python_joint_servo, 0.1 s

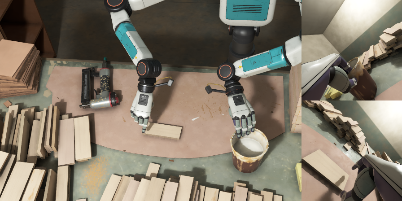R joints 67 71 -80 108 43 -57 54, 538 -360 55, -1 -10 -99, 100 -8 0, 42, tips 15 6 122, 15 89 122, 6 36 87, -9 32 79, -18 32 71. L joints 98 8 -120 100 29 -95 126, 593 -5 112, 46 16 -87, -82 -30 -49, 3, tips 15 -39 121, 21 -61 122, 5 -53 123, -13 -55 120, -28 -67 107. Torso joints 382. Camera 1421 -68 1323, -61 -18 -78, -17 98 -10
right.servo_j([1.178, 1.238, -1.400, 1.879, 0.755, -0.988, 0.938])
right.gripper.move(0.042)
right.move_thumb(0.015, 0.006, 0.122)
right.move_index(0.015, 0.089, 0.122)
right.move_middle(0.006, 0.036, 0.087)
right.move_ring(-0.009, 0.032, 0.079)
right.move_little(-0.018, 0.032, 0.071)
left.servo_j([1.706, 0.148, -2.097, 1.740, 0.509, -1.651, 2.192])
left.gripper.move(0.003)
left.move_thumb(0.015, -0.039, 0.121)
left.move_index(0.021, -0.061, 0.122)
left.move_middle(0.005, -0.053, 0.123)
left.move_ring(-0.013, -0.055, 0.120)
left.move_little(-0.028, -0.067, 0.107)
torso.move(0.382)

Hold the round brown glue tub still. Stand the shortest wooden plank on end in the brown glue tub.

right.servo_j([1.150, 1.218, -1.406, 1.849, 0.725, -0.960, 0.953])
right.move_ring(-0.009, 0.031, 0.078)
left.servo_j([1.707, 0.146, -2.098, 1.740, 0.507, -1.654, 2.193])
left.gripper.move(0.000)
left.move_thumb(0.015, -0.050, 0.117)
left.move_index(0.021, -0.056, 0.121)
left.move_middle(0.004, -0.049, 0.121)
left.move_ring(-0.013, -0.054, 0.120)
left.move_little(-0.028, -0.066, 0.107)
